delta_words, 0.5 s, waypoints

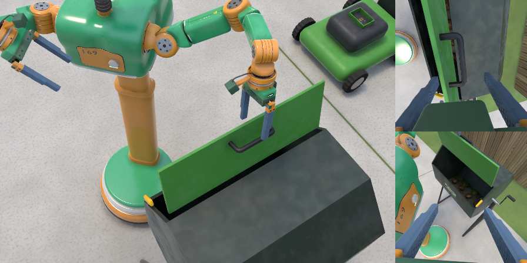R -306 915 699, 73 67 -13, -18 0 -98, 80. L 187 1006 612, 2 96 -27, 52 -24 -82, 80. Camera 2271, 3 86 50, 100 -4 0

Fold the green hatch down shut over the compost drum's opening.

R near 1 tipaway 0 L right 0 tipaway 0 close 53
